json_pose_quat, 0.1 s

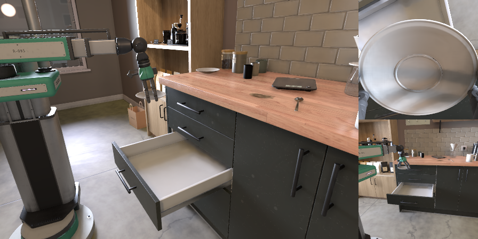R 176 646 861, 3 15 -99, -98 19 0, 126, tips 18 -79 143, 18 80 142, -18 78 143, -18 -80 143. Camera 1229 396 1149, -87 33 -36, 36 93 -3
{"arm": {"position": [0.176, 0.646, 0.861], "rotation": [0.058, -0.633, 0.771, 0.048], "gripper": 0.126, "thumb": [0.018, -0.079, 0.143], "index": [0.018, 0.080, 0.142], "middle": [-0.018, 0.078, 0.143], "ring": [-0.018, -0.080, 0.143]}}

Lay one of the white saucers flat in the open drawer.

{"arm": {"position": [0.176, 0.645, 0.834], "rotation": [0.061, -0.633, 0.770, 0.051], "thumb": [0.018, -0.065, 0.148], "index": [0.018, 0.055, 0.150], "middle": [-0.017, 0.056, 0.150], "ring": [-0.017, -0.053, 0.151]}}
